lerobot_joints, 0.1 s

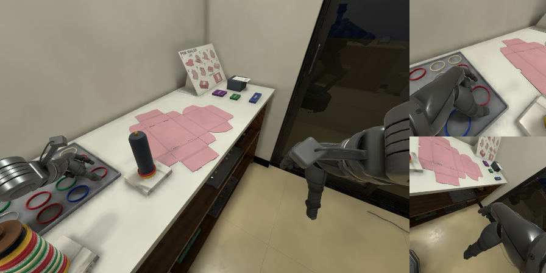R joints 98 55 -53 139 78 -108 74, 392 -194 977, 0 0 -100, 100 0 0, 96, tips 15 -12 123, 21 106 124, 4 106 125, -13 107 122, -28 104 102. L joints 73 79 -69 111 48 -49 99, 565 377 835, 38 -43 -82, -75 -66 0, 51, tips 15 -1 125, 15 -92 126, 6 -44 74, -10 -40 66, -22 -39 59. Torso joints 172. Base. Camera 177 0 1266, 80 0 -60, 0 -100 0
{"right_j1.pos": 98.2, "right_j2.pos": 55.3, "right_j3.pos": -53.3, "right_j4.pos": 138.6, "right_j5.pos": 77.8, "right_j6.pos": -107.6, "right_j7.pos": 74.5, "right_grip.pos": 100, "right_thumb_x.pos": 14.9, "right_thumb_y.pos": -12.0, "right_thumb_z.pos": 123.1, "right_index_x.pos": 21.1, "right_index_y.pos": 105.6, "right_index_z.pos": 124.2, "right_middle_x.pos": 3.9, "right_middle_y.pos": 106.3, "right_middle_z.pos": 125.3, "right_ring_x.pos": -12.5, "right_ring_y.pos": 106.7, "right_ring_z.pos": 121.6, "right_little_x.pos": -28.1, "right_little_y.pos": 104.4, "right_little_z.pos": 102.2, "left_j1.pos": 73.2, "left_j2.pos": 79.1, "left_j3.pos": -69.5, "left_j4.pos": 111.2, "left_j5.pos": 47.6, "left_j6.pos": -48.8, "left_j7.pos": 99.5, "left_grip.pos": 54, "left_thumb_x.pos": 14.7, "left_thumb_y.pos": -1.4, "left_thumb_z.pos": 124.7, "left_index_x.pos": 15.4, "left_index_y.pos": -91.9, "left_index_z.pos": 125.6, "left_middle_x.pos": 6.1, "left_middle_y.pos": -43.9, "left_middle_z.pos": 73.8, "left_ring_x.pos": -9.7, "left_ring_y.pos": -40.1, "left_ring_z.pos": 65.6, "left_little_x.pos": -21.6, "left_little_y.pos": -39.3, "left_little_z.pos": 59.2, "t1.pos": 171.5, "forward.pos": 0.0, "left.pos": 0.0, "turn_left.pos": 0.0}

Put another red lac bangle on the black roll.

{"right_j1.pos": 98.2, "right_j2.pos": 55.3, "right_j3.pos": -53.3, "right_j4.pos": 138.6, "right_j5.pos": 77.9, "right_j6.pos": -107.6, "right_j7.pos": 74.5, "right_grip.pos": 100, "right_thumb_x.pos": 14.9, "right_thumb_y.pos": -12.0, "right_thumb_z.pos": 123.1, "right_index_x.pos": 21.1, "right_index_y.pos": 105.6, "right_index_z.pos": 124.2, "right_middle_x.pos": 3.9, "right_middle_y.pos": 106.3, "right_middle_z.pos": 125.3, "right_ring_x.pos": -12.6, "right_ring_y.pos": 106.7, "right_ring_z.pos": 121.6, "right_little_x.pos": -28.2, "right_little_y.pos": 104.3, "right_little_z.pos": 102.2, "left_j1.pos": 72.6, "left_j2.pos": 79.1, "left_j3.pos": -69.7, "left_j4.pos": 111.0, "left_j5.pos": 46.8, "left_j6.pos": -47.9, "left_j7.pos": 99.9, "left_grip.pos": 51, "left_thumb_x.pos": 14.7, "left_thumb_y.pos": -4.4, "left_thumb_z.pos": 124.7, "left_index_x.pos": 14.4, "left_index_y.pos": -88.9, "left_index_z.pos": 125.6, "left_middle_x.pos": 6.1, "left_middle_y.pos": -43.9, "left_middle_z.pos": 73.6, "left_ring_x.pos": -9.8, "left_ring_y.pos": -40.1, "left_ring_z.pos": 65.5, "left_little_x.pos": -21.5, "left_little_y.pos": -39.3, "left_little_z.pos": 59.1, "t1.pos": 171.5, "forward.pos": 0.0, "left.pos": -0.1, "turn_left.pos": 0.0}
